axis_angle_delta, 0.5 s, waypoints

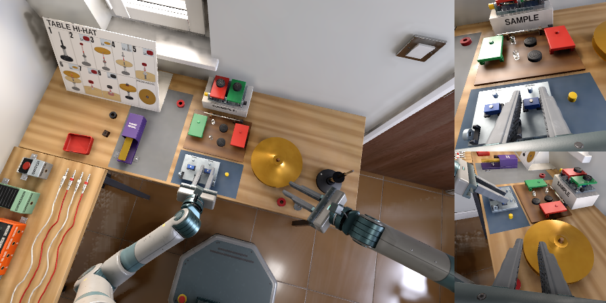R 491 -107 155, 34 72 -60, 90 -43 0, 26. L 507 192 40, 80 0 -61, 0 -100 0, 31. Base. Camera 313 74 1051, 27 6 -96, 25 -97 1

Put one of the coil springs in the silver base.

right position: 0.0 0.1 0.0; rotation: -0.02 -1.00 -0.01 0.2
left position: 3.2 0.6 4.0; rotation: 0.23 0.97 -0.07 0.6; gripper: 2.2
base: 0.0 0.1 0.0
